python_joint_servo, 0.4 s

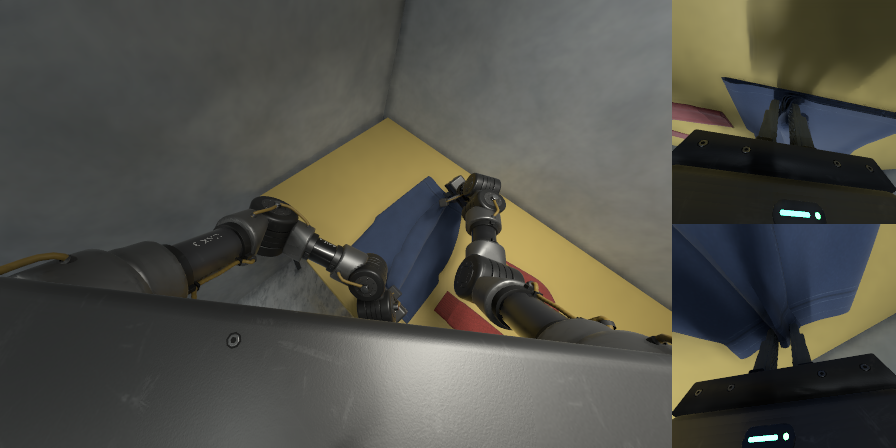R joints 31 3 16 55 -6 -59 36, 688 -358 828, 48 1 -88, 64 68 36, 17. L joints 49 -9 -112 92 -48 -62 127, 295 -137 828, 34 -32 -88, 69 72 0, 15. Torso joints 885. Base. Camera 116 7 1563, 49 5 -87, 11 -99 0
right.servo_j([0.540, 0.059, 0.272, 0.968, -0.098, -1.021, 0.635])
right.gripper.move(0.017)
left.servo_j([0.862, -0.157, -1.953, 1.611, -0.843, -1.088, 2.223])
left.gripper.move(0.015)
torso.move(0.885)
base.move(0.000, 0.000, 0.000)

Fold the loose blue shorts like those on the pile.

right.servo_j([0.554, 0.117, 0.065, 0.970, 0.050, -1.159, 0.634])
right.gripper.move(0.070)
left.servo_j([0.822, -0.211, -1.948, 1.569, -0.868, -1.115, 2.238])
left.gripper.move(0.070)
